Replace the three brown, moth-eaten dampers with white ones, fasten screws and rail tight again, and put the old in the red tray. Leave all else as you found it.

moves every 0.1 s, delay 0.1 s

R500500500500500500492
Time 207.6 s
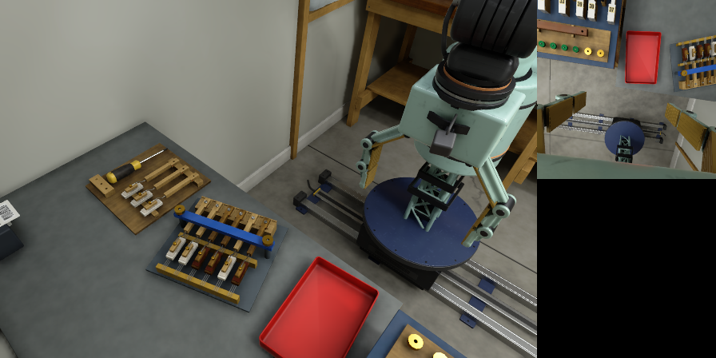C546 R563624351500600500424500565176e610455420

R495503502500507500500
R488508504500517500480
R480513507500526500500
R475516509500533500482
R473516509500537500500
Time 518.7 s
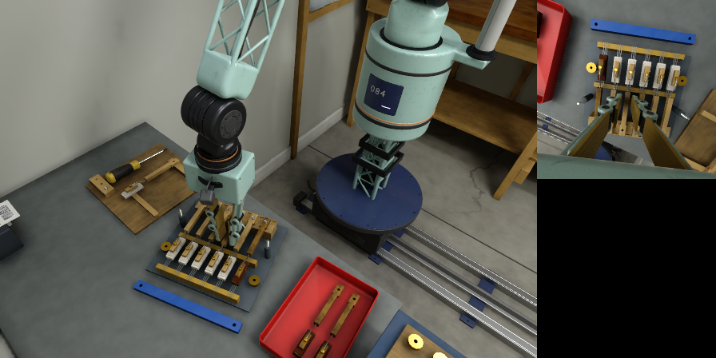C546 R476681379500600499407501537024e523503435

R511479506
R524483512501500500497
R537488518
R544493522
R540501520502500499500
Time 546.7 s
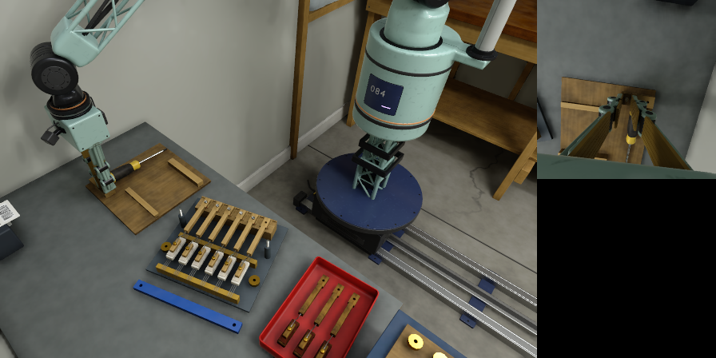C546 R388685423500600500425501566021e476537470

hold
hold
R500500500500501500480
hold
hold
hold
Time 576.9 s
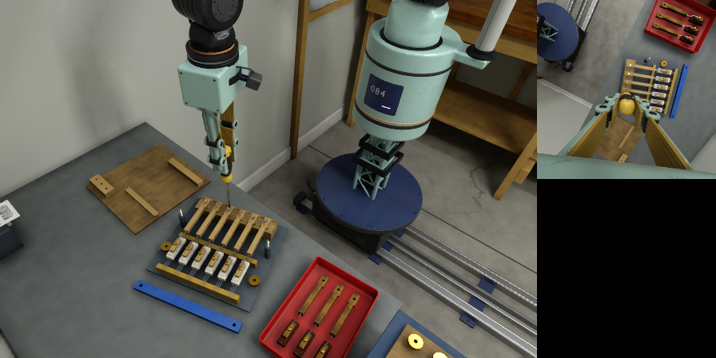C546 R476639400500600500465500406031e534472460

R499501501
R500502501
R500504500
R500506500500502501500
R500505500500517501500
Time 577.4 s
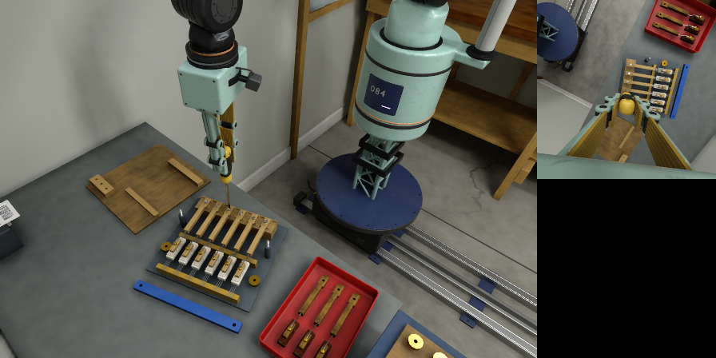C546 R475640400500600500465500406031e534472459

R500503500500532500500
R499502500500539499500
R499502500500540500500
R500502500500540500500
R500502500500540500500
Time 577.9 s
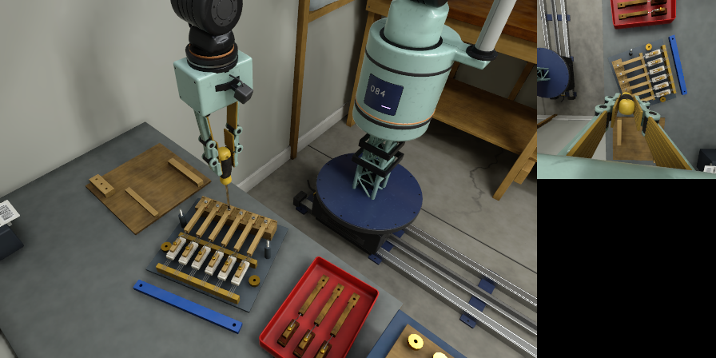C546 R475641400500600500420500440031e534473459

R500502500500540500500
R500502501499540500500
R500502500500540500500
R500502500500541500500
R500502500500541500500
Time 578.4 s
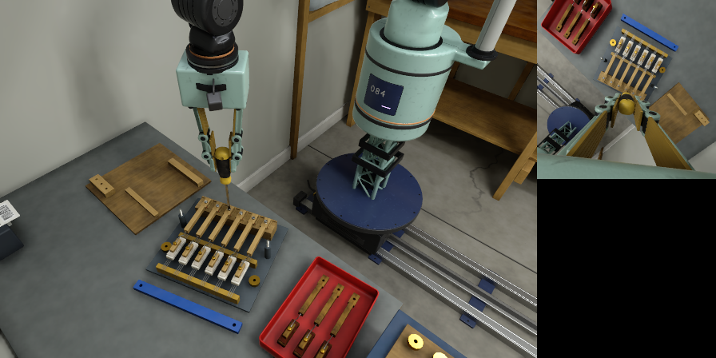C546 R475641400500600501401500512031e534473459

R500502501499540500500
R499502501499540500500
R499502500499540500500
R500502500499540500500
R500502500499540500500
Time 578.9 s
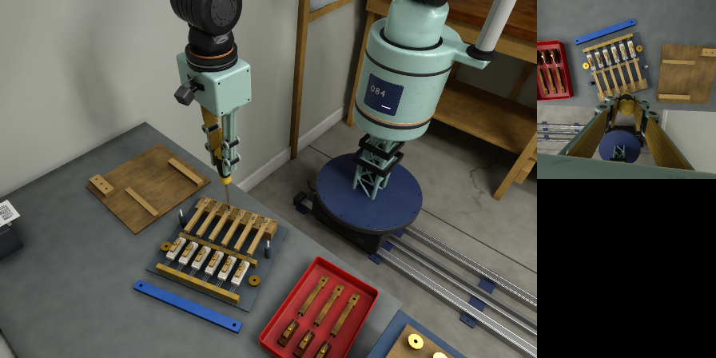C546 R475641400500600501438500578031e533473459

R500502500499540500500
R500502500499540500500
R500502500499540500500
R500502500499541500500
R500502499500541500500
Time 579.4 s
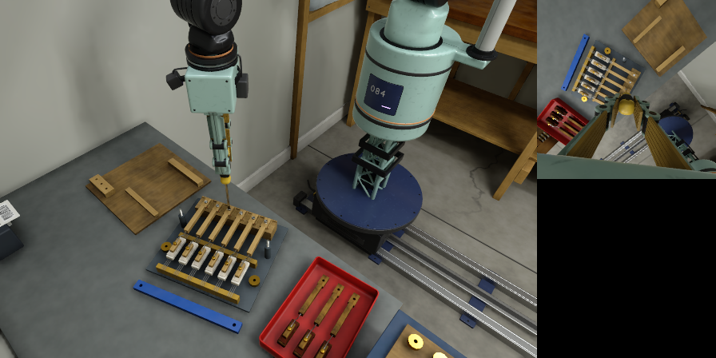C546 R475641400500600500510500600031e533473459

R501502499500540501500
R501502500499540501500
R500502500499540500500
R500502500499540500500
R500502499499540500500
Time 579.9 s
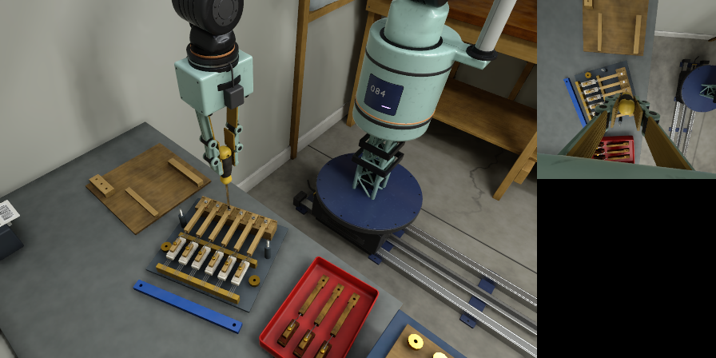C546 R475641400500600500571500570031e533473459

R501502500499540501500
R500502499500540500500
R500502499500541500500
R500502500499541501500
R500502500499540501500
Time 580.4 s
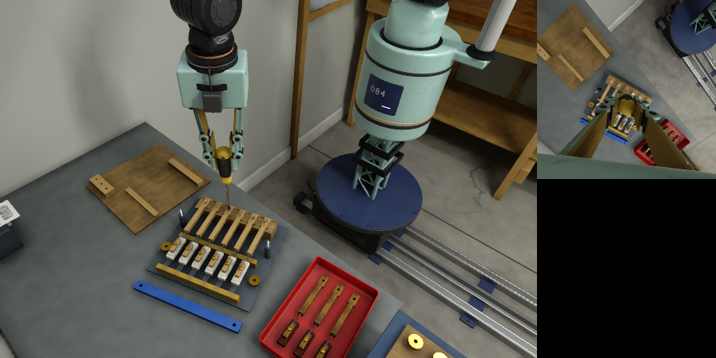C546 R475641400501600501600499492031e533473459

R500502500500536500500
R500502499500521500500
R500502500500507501500
R500502500
hold
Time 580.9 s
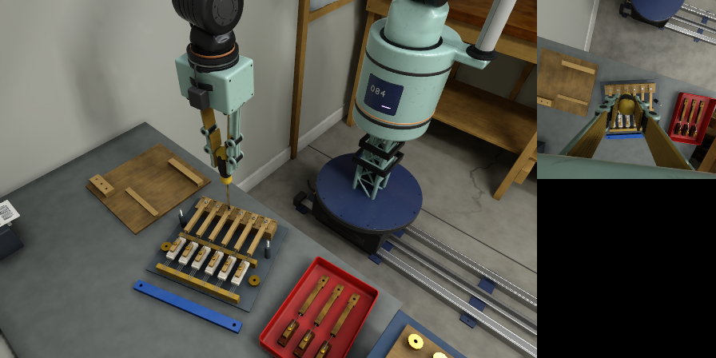C546 R476641400500600500584500446031e534473459

R500501501
R500497500
R500493500500496501500
R500493500500481501500
R500497500500467500500
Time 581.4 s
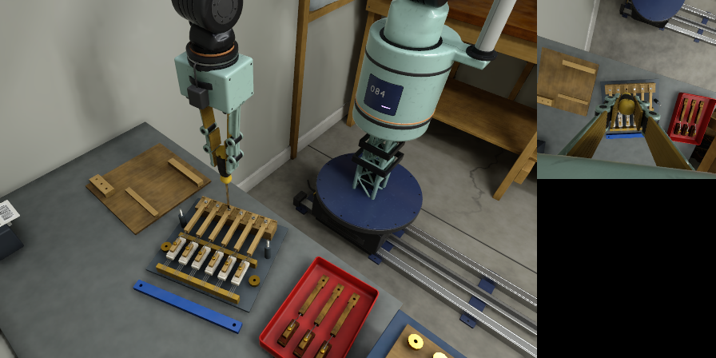C546 R475640400500600500585500448031e534472460

R499500500500461499500
R499500501500461500500
R499500500500461500500
R500500500500460500500
R500500500500460500500
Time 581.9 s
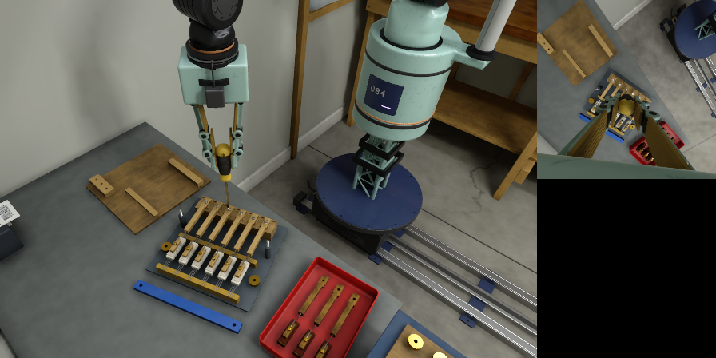C546 R475639400500600500599500516031e534471460

R500499500500460500500
R500499500500461500500
R500500500500461500500
R499500500500460500500
R499500500500460500500
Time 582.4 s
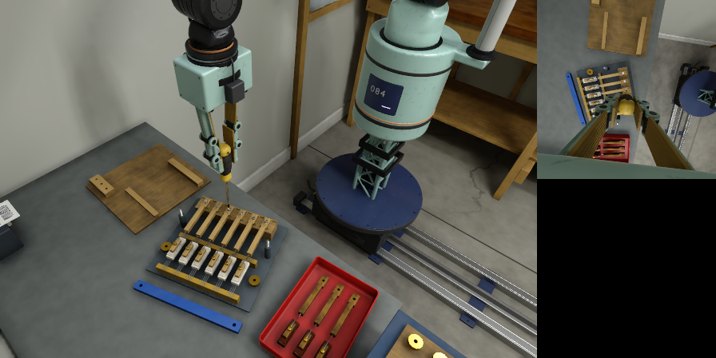C546 R475639400500600500566500575031e534471460

R500500499500460500500
R500500499500460500500
R500500500500460500500
R500500500500461500500
R500500500500460500500
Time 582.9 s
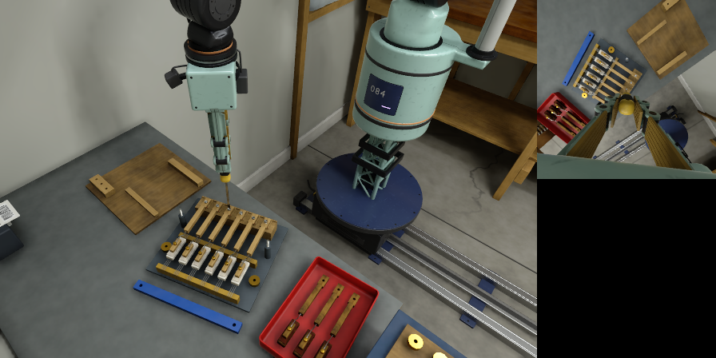C546 R475639400501600500494500600031e534472460

R500500499500460500500
R500499499500460500500
R500500500500460501500
R500500500500461501500
R500500500500461500500
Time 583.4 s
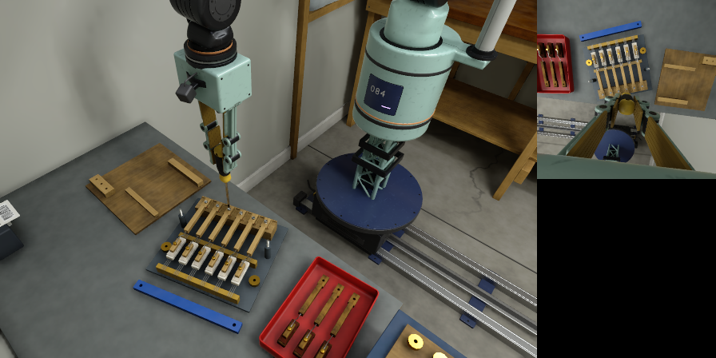C546 R475639400500600500421500561031e534472460

R500499500500460500500
R500500500500460500500
R501500500500460500500
R500500499500460500500
R500499500500460500500
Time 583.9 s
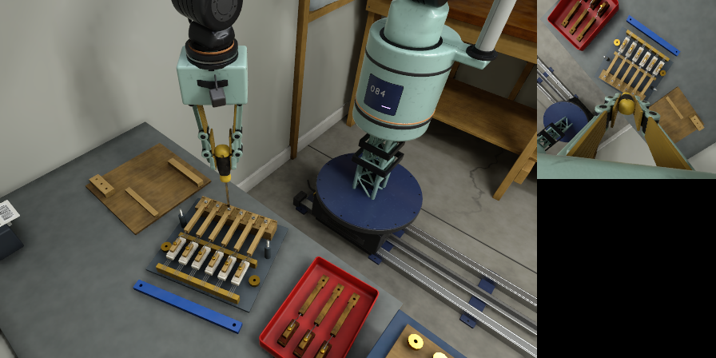C546 R475639400500600500401500488031e534472460

R500499500500461500500
R501500500500461500500
R501500500500460500500
R500500500500460500500
R500499500500466500500
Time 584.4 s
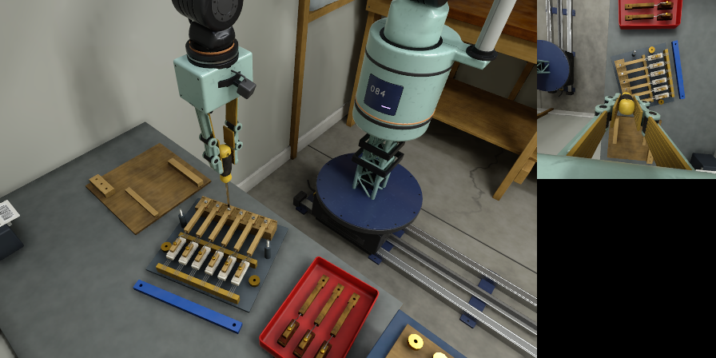C546 R475639400500600500437500422031e534472460

R500500500500481500500
hold
R500500500500499500500
hold
hold
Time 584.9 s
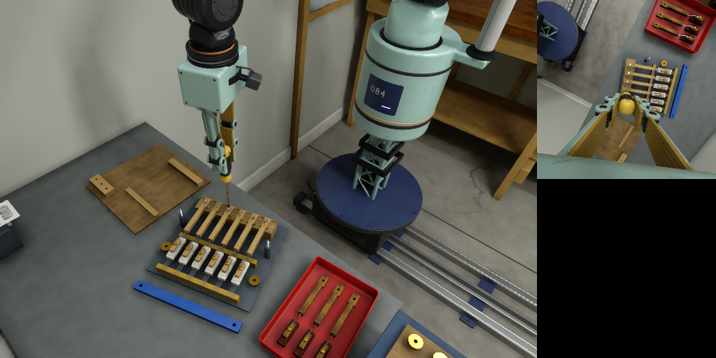C546 R475639400500600500466500406031e534472460

R500501501
R501503501
R501505500
R500506500500503500500
R500504500500517500500
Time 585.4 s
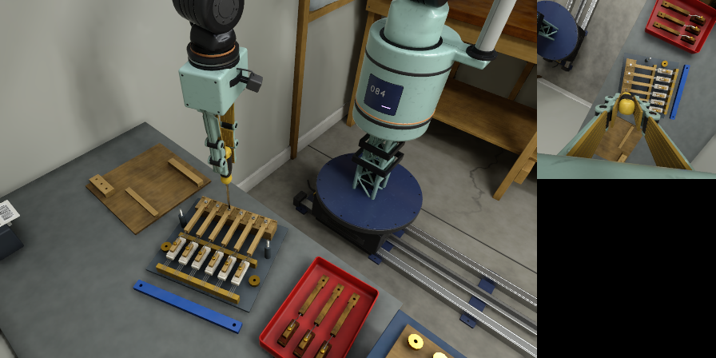C546 R476640400500600500466500406031e534472459

R500502500500532500500
R500502500500539500500
R500502500500540500500
R500502500500540499500
R500502500500540499500
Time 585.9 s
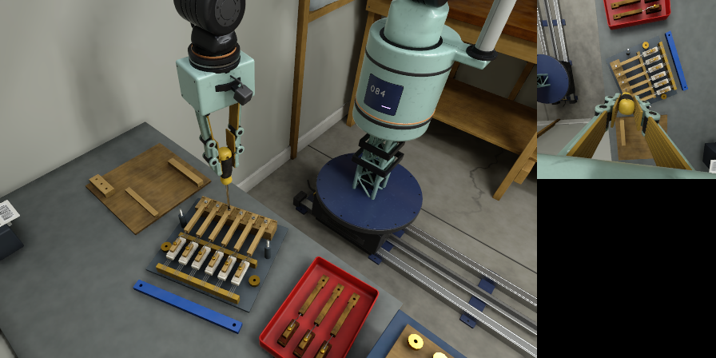C546 R475641400499600500416499446031e534472459

R500502500500540499500
R500502500500540500500
R500502500500540499500
R500502500500540499500
R500502500499540499500
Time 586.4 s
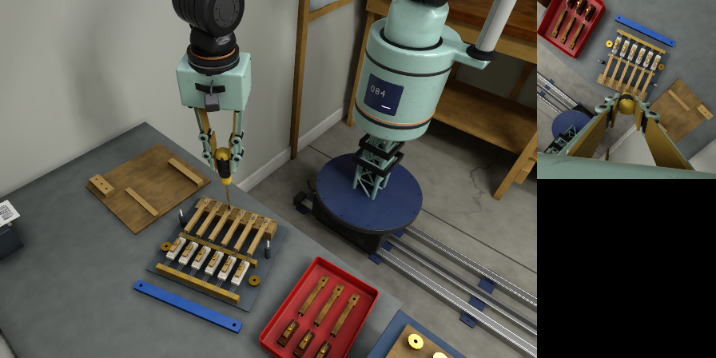C546 R475641400500600501402499520031e534473459

R500502500499540500500
R500502500499540499500
R500502500499540499500
R500502500499540500500
R500502500499540500500
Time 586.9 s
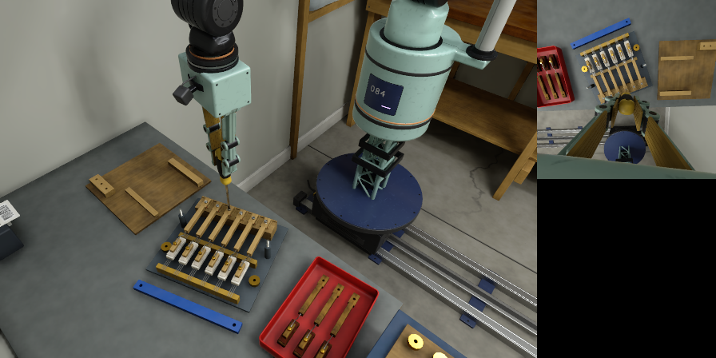C546 R475641400500600501444499583031e534473459

R499502500499540499500
R499502500499540499500
R500502500499540500500
R501502500499540501500
R500502500499540500500
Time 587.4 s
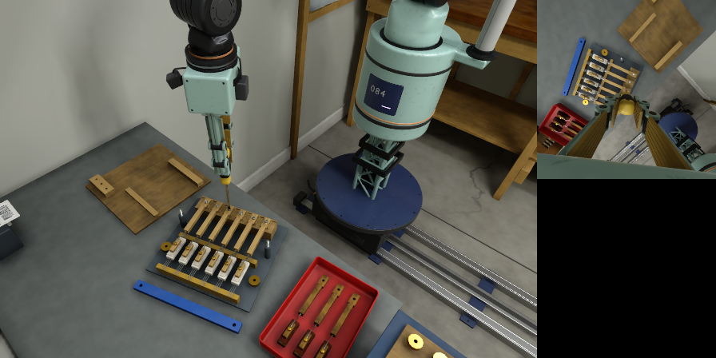C546 R475641400500600501518499598031e533473459

R500502500499540500500
R500502500499540500500
R500502500499540500500
R500502500499540500500
R500502500499540500500
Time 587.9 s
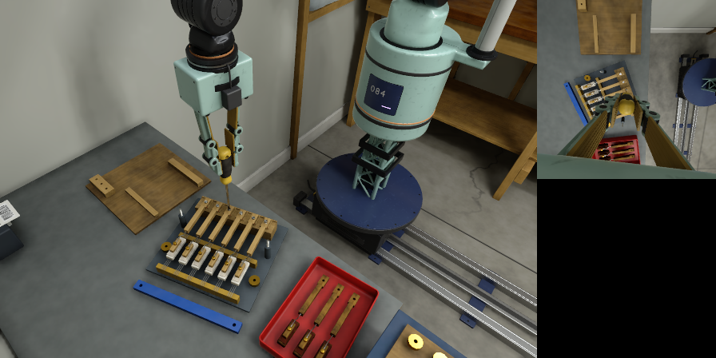C546 R475641400501600500581499558031e533473459

R500502500500540501500
R500502499500540500500
R500502500500540500500
R500502500499540501500
R500502500500540501500
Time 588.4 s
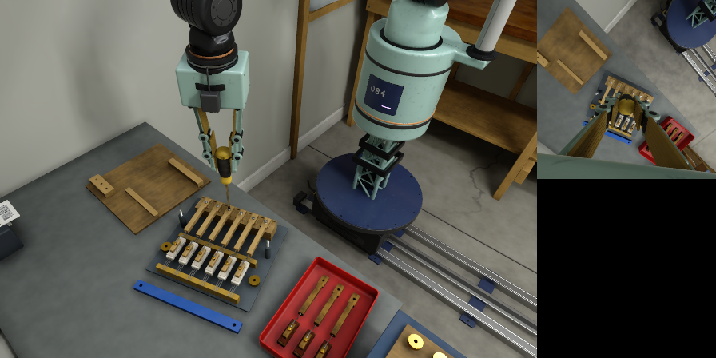C546 R475641400501600500599500485031e533473459

R500502500500536500500
R500502500500522500500
hold
hold
R500501500
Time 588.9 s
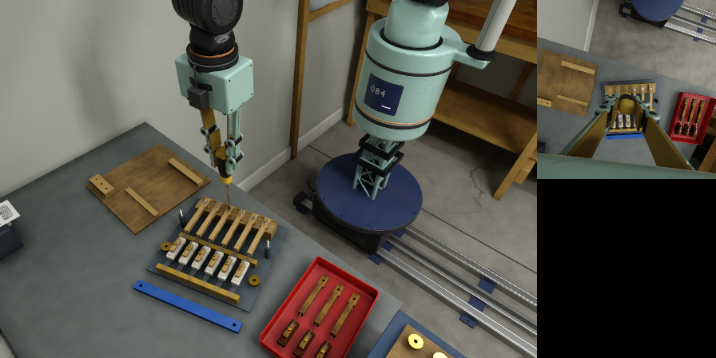C546 R475641400500600500584500445031e533472459

R500497500
R500493500500497501500
R500493500500483501500
R500497500500467500500
R499500500500461500500
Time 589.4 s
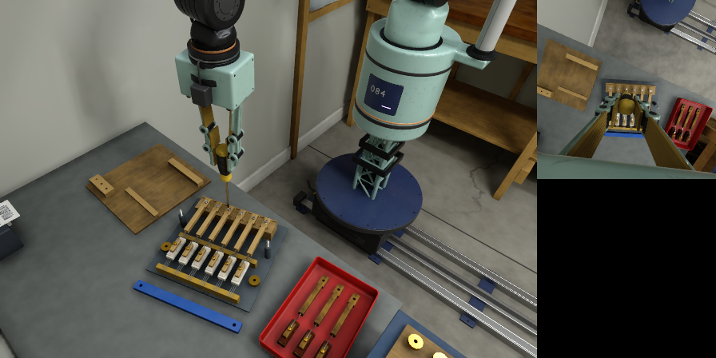C546 R475639400499600500592500462031e534471460

R499500500500461499500
R500499500500461500500
R500500500500460500500
R500500500500460500500
R499500499500460500500
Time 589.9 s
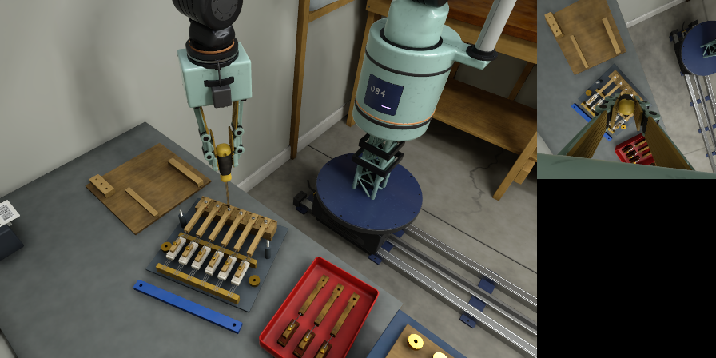C546 R475639400500600500593500537031e534471460

R499500499500461500500
R500499500500461500500
R500500500500460500500
R500500500500460500500
R500500499500460500500
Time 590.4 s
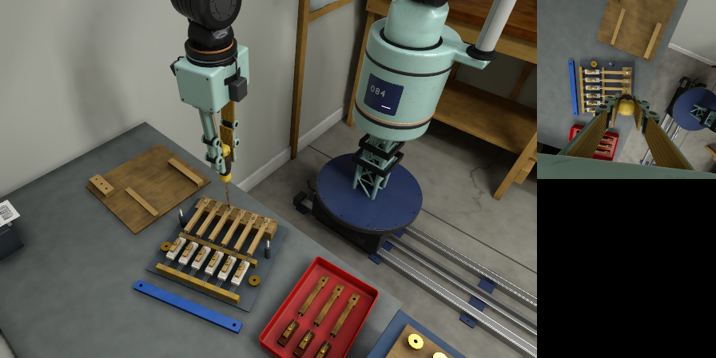C546 R475639400500600500541500591031e534472460

R500500499500460500500
R500500500500460500500
R500500500500460500500
R500499500500461500500
R500500500500461500500
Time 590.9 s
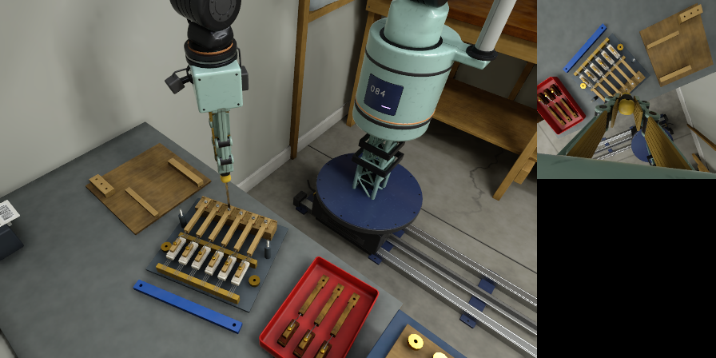C546 R475639400501600500465500594031e534472460

R501500500500460500500
R501500500500460500500
R500499500500461501500
R500500500500461500500
R500500500500460500500
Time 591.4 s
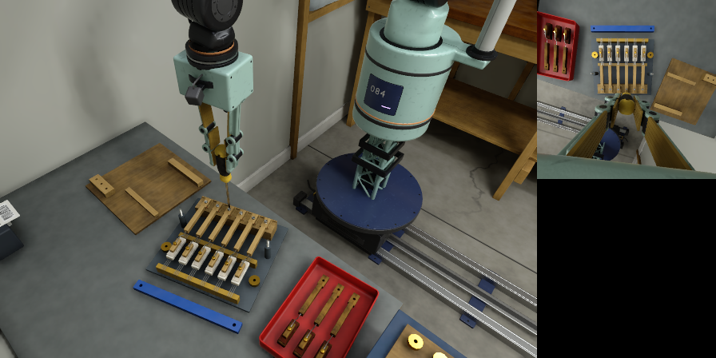C546 R475639400500600500410500543031e534472460

R500500500500460500500
R501499500500460500500
R500499500500461500500
R500500500500461500500
R500500500500460500500
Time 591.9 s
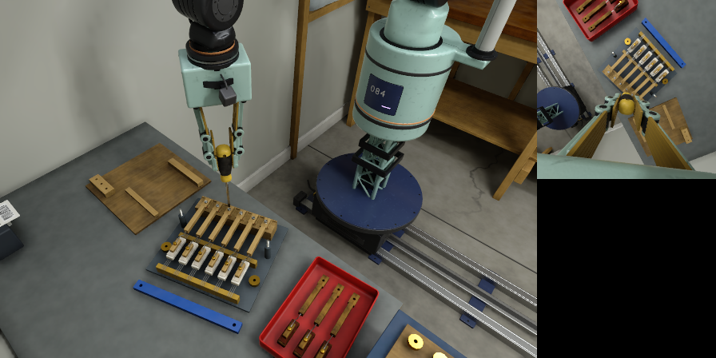C546 R475639400500600500405500468031e534472460

R500500500500460500500
R500500500500460500500
R500500500500460500500
R501500501500464500500
R501499501500480500500
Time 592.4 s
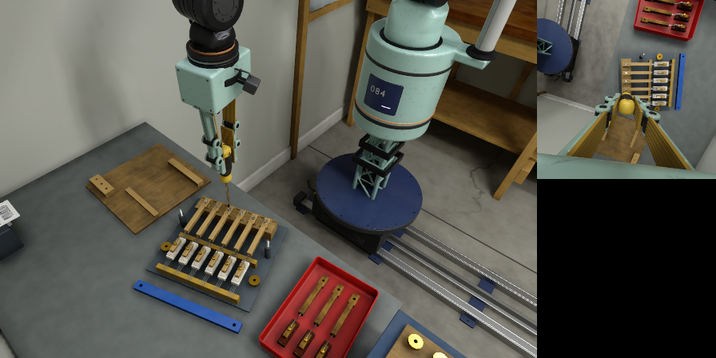C546 R475639400500600500455500411031e534472460

R500499500500494500500
R500500500500499500500
R500500500
hold
hold
R500501500
